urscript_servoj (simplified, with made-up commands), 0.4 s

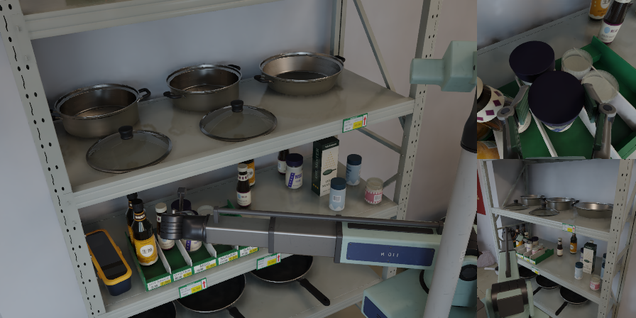R joints -55 91 157 156 -58 -87 87, 660 533 129, 73 -43 -53, -51 -86 0, 67. Torso joints 628. Base. Camera -533 889 1075, 78 -36 -51, -44 -89 -5
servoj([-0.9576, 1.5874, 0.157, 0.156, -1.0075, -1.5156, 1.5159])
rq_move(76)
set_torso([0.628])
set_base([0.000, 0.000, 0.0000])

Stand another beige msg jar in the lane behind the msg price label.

servoj([-0.9576, 1.5862, 0.157, 0.156, -1.0076, -1.5151, 1.5168])
rq_move(49)
